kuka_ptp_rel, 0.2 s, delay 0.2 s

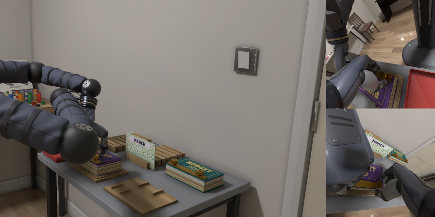R joints 67 38 -77 127 37 -102 90, 471 -111 80, 0 0 -100, 98 -20 0, 13, tips 15 27 124, 15 66 126, 6 44 74, -10 40 66, -21 39 60. L joints 86 26 -94 91 120 -68 -69, 449 6 80, 0 0 -100, 58 81 0, 13, tips 15 -27 124, 15 -67 125, 7 -44 74, -10 -40 66, -21 -39 59. Torso joints 611. Base. Camera 104 -1150 482, 50 84 -21, 86 -51 4

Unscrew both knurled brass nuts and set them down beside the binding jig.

R: PTP_REL {A1 1.27, A2 4.22, A3 0.53, A4 2.35, A5 2.08, A6 8.26, A7 -9.69}
R: GRIP(0.1)
R: SET_thumb({thumb_x 4.2, thumb_y 30.3, thumb_z -19.2})
R: SET_index({index_x 6.3, index_y -28.4, index_z -20.3})
R: SET_middle({middle_x 0.0, middle_y 0.0, middle_z -2.0})
R: SET_ring({ring_x 0.0, ring_y -0.2, ring_z -2.5})
R: SET_little({little_x 1.0, little_y 0.0, little_z -2.0})
L: PTP_REL {A1 2.63, A2 3.62, A3 -2.03, A4 5.51, A5 -1.25, A6 8.10, A7 11.04}
L: GRIP(0.0)
L: SET_thumb({thumb_x 7.1, thumb_y -37.4, thumb_z -28.4})
L: SET_index({index_x 8.9, index_y 35.6, index_z -29.4})
L: SET_middle({middle_x 0.1, middle_y -0.5, middle_z -2.6})
L: SET_ring({ring_x 0.0, ring_y 0.0, ring_z -2.0})
L: SET_little({little_x 1.0, little_y 0.0, little_z -2.2})
SET_torso({t1 -9.3})
